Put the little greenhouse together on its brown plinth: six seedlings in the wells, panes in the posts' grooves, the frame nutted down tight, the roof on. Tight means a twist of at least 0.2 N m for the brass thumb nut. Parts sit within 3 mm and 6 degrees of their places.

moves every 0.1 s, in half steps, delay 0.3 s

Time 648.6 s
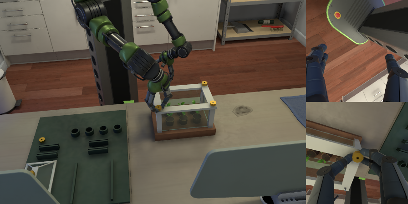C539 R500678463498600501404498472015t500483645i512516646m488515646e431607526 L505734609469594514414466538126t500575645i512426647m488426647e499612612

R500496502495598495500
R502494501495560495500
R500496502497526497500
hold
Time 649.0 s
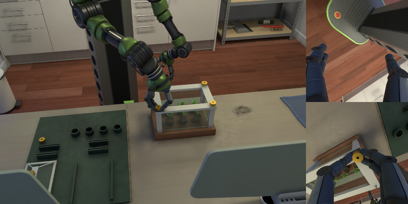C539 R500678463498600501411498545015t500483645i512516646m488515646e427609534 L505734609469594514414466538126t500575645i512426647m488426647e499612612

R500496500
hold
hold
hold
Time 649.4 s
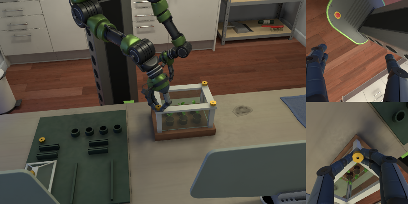C539 R500678463500600500420500560015t500483645i512516646m488515646e427610536 L505734609469594514414466538126t500575645i512426647m488426647e499612612

R500494500
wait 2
Rt500508497i500493498m500494498
Rt500507498i500494498m500496498
hold
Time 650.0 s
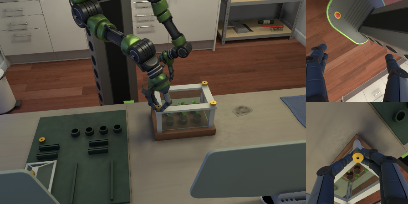C539 R500678463500600500420500560015t500483645i512516646m488515646e427610535 L505734609469594514414466538126t500575645i512426647m488426647e499612612

hold
R499496502500496500500t500504499i500497499m500497499
R499496502500490500500t500500499i500499500m500500501
R499494502500478500500t500499500i500502500m500501500
R498494500500462500500t500497500i500503500m500503500
R498496500500432500500t500496500i500504500m500504500
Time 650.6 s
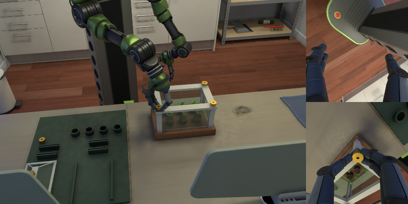C539 R500678463500600500419500558017t500482646i512517647m488516646e427610535 L505734609469594514414466538126t500575645i512426647m488426647e499612612

R498498500500402500500t500495500i500504500m500505500
R499498502502380500500
R500498500502366500500i500502500
R500498500501362498500
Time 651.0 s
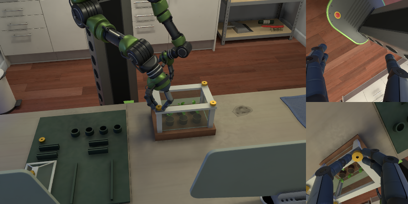C539 R500677463499600500404499527025t500478645i512520647m488520647e428609533 L505734610469594514414466538126t500575645i512426647m488426647e499612612

R502498500501358498500
R500498502502358500500
R500496502502358500500
R499496502502360501500
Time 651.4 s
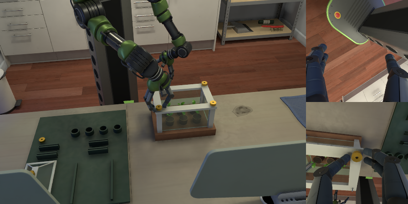C539 R500678463499600499413499450029t500476646i512522647m488522646e434605522 L505734609469594514414466538126t500575645i512426647m488426647e499612612

R499496502502360501500
R497496503502360501500
R497498505503358503500
R497498505501358504500
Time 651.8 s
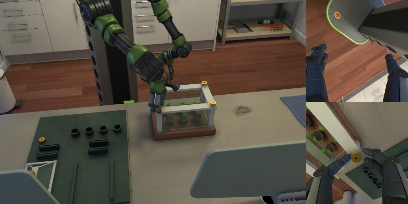C539 R500677462501600499478499402029t500476646i512522647m488522646e444596511 L505734609469594514414466538126t500575645i512426647m488426647e499612612

R499496504501358504500
R497496505499360502500
R497496503499360502500
R497498503499358502500
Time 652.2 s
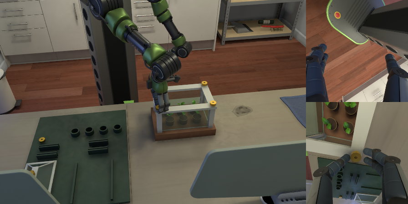C539 R501678463501600500558499418029t500476646i512522647m488522646e455588506 L505734609469594514414466538126t500575645i512426647m488426647e499612612

R497498503499358502500
R497498503499358502500
R496498501499360502500
R496498501496360501500
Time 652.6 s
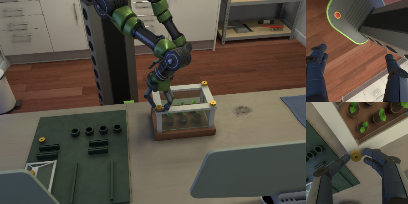C539 R501677463501600501599499488029t500476646i512522647m488522646e456592514 L505734610469594514414466538126t500575645i512426647m488426647e499612612

R496500501496358501500
R496500501498358500500
R496498501498358500500
R498498500498358499500
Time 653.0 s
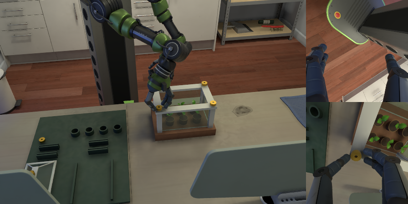C539 R500677463500600501576499565029t500476646i512522647m488522646e447601525 L505734610469594514414466538126t500575645i512426647m488426647e499612612

R498498500497360497500
R498498500497366497500
R498498500497374497500
R500496498497396495500
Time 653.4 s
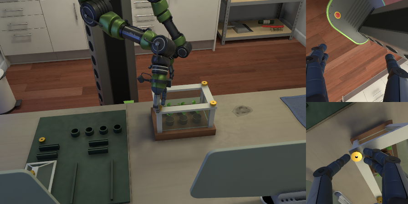C539 R500677463498600502503498600029t500476646i512522647m488522646e435607533 L505734610469594514414466538126t500575645i512426647m488426647e499612612

R501496498497436495500
hold
R500498500500492498500
hold
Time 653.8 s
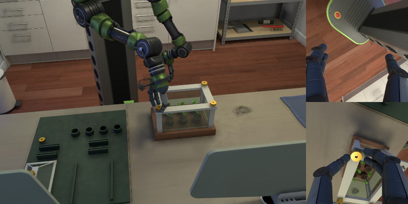C539 R500677463499600500443500582029t500476646i512522647m488522646e428609536 L505734610469594514414466538126t500575645i512426647m488426647e499612612

hold
R497502503t500503500i500496500m500497500
R497506503500504500500t500511500i500494500m500490500
R497506503500510500500
R499504502500520500500t500501500i500494500m500495500
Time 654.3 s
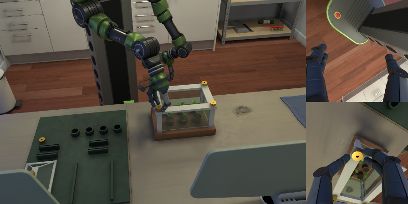C539 R500677463500600500440500580029t500476646i512522647m488522646e428610536 L505734609469594514414466538126t500575645i512426647m488426647e499612612

R497502503500550500500i500494500m500500499
R497502503500584500500t500506498i500497499m500495498
R500500502500612500500t500512496i500497498m500493498
R500498500500626500500t500513496m500493498
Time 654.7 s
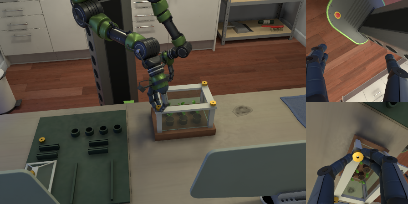C539 R500678463500600500447500585019t500481646i512517647m488517647e428609536 L505734610469594514414466538126t500575645i512426647m488426647e499612612

R500498500498632500500
R500496500498634500500i500495498m500492497
R500496500499634502500t500511496i500494498m500490497
R500496500499634502500i500493498
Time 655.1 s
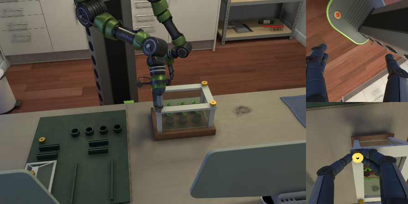C539 R500678463501600501508499600015t500484645i512515646m488516647e436607533 L505734609469594514414466538126t500575645i512426647m488426647e499612612

R500496500500634502500
R500496500500634502500
R500496500502634501500
R500496502502634501500
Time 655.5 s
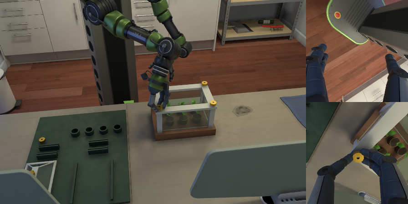C539 R500678463501600500576500565015t500484645i512515646m488516647e448601524 L505734610469594514414466538126t500575645i512426647m488426647e499612612

R499496502502634501500
R499496502502634500500
R499496502502634500500
R499496502502634500500
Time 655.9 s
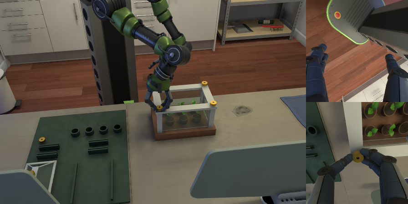C539 R500678463500600499600500491015t500484645i512515646m488516647e456591513 L505734609469594514414466538126t500575645i512426647m488426647e499612612

R499496502502634500500
R498496500501636498500
R498496500501636498500
R496496501501636496500
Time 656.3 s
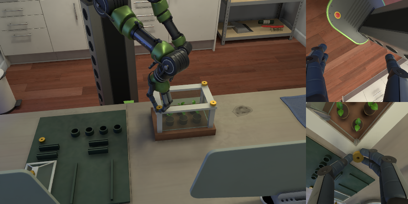C539 R500678463499600499564499424015t500484645i512515646m488516647e455588506 L505734610469594514414466538126t500575645i512426647m488426647e499612612

R496496501501634496500
R496496501501634496500
R498496500501636496500
R500496502501636496500
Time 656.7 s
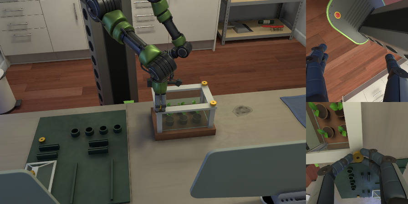C539 R500678463498600499491499400015t500484645i512515646m488516647e445595510 L505734610469594514414466538126t500575645i512426647m488426647e499612612

R499496502499636496500
R499496502499634496500
R499496502497634497500
R499496502497634497500
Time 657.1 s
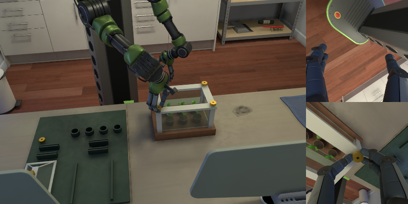C539 R500678463498600500423499437015t500484645i512515646m488516647e435604520 L505734609469594514414466538126t500575645i512426647m488426647e499612612

R499496502497630497500
R499496502497624497500
R500496502497600495500
R502496501495560497500
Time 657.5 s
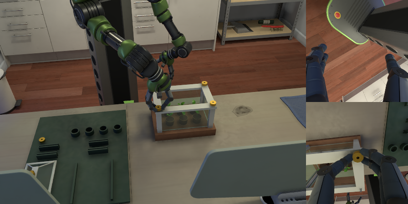C539 R500678463498600501401498510015t500484645i512515646m488516647e429608531 L505734609469594514414466538126t500575645i512426647m488426647e499612612

hold
R500496500498508499500
R500496500
hold
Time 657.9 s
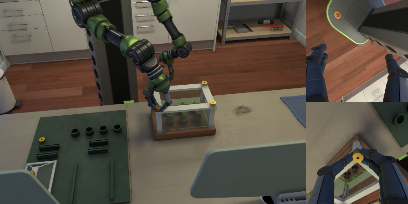C539 R500678463500600501419499559015t500484645i512515646m488516647e427610535 L505734610469594514414466538126t500575645i512426647m488426647e499612612

Rt500508497i500496498m500493497
R499496502500496500500t500503499i500498499m500497499
R499496502500490500500t500499500i500501500m500501500
R499494502500478500500t500498500i500502500m500502500
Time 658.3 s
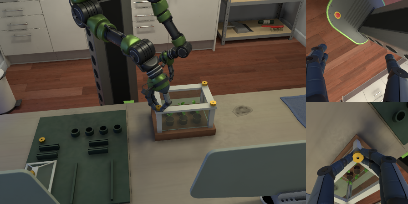C539 R500678463500600500420500560015t500484645i512515646m488516647e427610536 L505734609469594514414466538126t500575645i512426647m488426647e499612612

R498492500500462500500t500497500i500503500m500503500
R498492500500432500500t500496500i500504500m500504500
R498496500500402500500t500495500i500505500m500506500
R500498502500378500500m500504500
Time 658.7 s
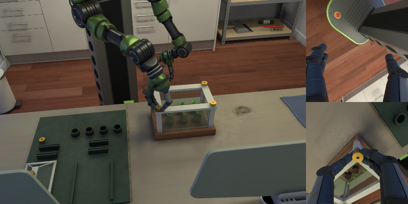C539 R500678463500600500414500551020t500481646i512518647m488518647e427609535 L505734610469594514414466538126t500575645i512426647m488426647e499612612

R500498500501366498500
R502496500501362498500
R500498500501360498500
R500498502502358500500m500499500
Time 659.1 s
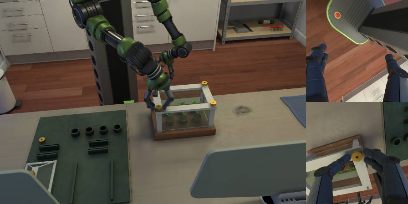C539 R500678463499600500401499489029t500476646i512522647m488523647e430607528 L505734610469594514414466538126t500575645i512426647m488426647e499612612

R499498502502358500500
R499496502502358501500
R499496502502360501500
R499496502503360503500
